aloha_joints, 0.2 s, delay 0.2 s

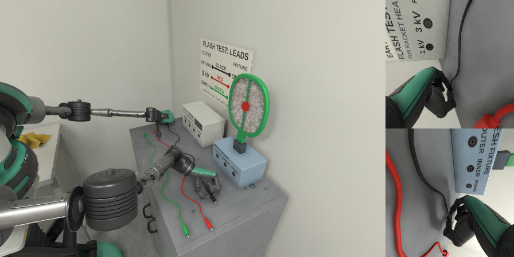R joints 91 16 -116 70 -140 83 -124, 621 -193 907, -2 -73 -68, 100 -3 1, 2, tips 18 34 106, 20 58 108, 6 44 73, -10 40 65, -21 39 59. L joints 57 40 -59 72 7 -68 19, 651 395 907, 4 72 -69, -100 6 0, 2, tips 18 -34 106, 19 -59 108, 6 -44 72, -10 -40 64, -21 -39 58. Torso joints 299. Base. Camera 349 -562 1507, 38 75 -54, 89 -45 0
[1.000, 0.693, -1.034, 1.257, 0.124, -1.187, 0.330, 0.02, 0.018, -0.034, 0.106, 0.019, -0.059, 0.108, 0.006, -0.044, 0.072, -0.010, -0.040, 0.064, -0.021, -0.039, 0.058, 1.589, 0.279, -2.026, 1.220, -2.448, 1.449, -2.159, 0.02, 0.018, 0.034, 0.106, 0.020, 0.058, 0.108, 0.006, 0.044, 0.073, -0.010, 0.040, 0.065, -0.021, 0.039, 0.059, 0.299, 0.000, 0.000, 0.000]

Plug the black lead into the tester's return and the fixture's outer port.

[1.000, 0.790, -1.018, 1.407, 0.225, -1.093, 0.178, 0.00, 0.019, -0.045, 0.101, 0.021, -0.047, 0.102, 0.006, -0.044, 0.068, -0.010, -0.040, 0.060, -0.020, -0.040, 0.055, 1.679, 0.371, -2.042, 1.398, -2.496, 1.341, -2.244, 0.00, 0.019, 0.044, 0.101, 0.020, 0.048, 0.102, 0.006, 0.044, 0.069, -0.010, 0.040, 0.061, -0.021, 0.040, 0.055, 0.299, 0.000, 0.000, 0.000]
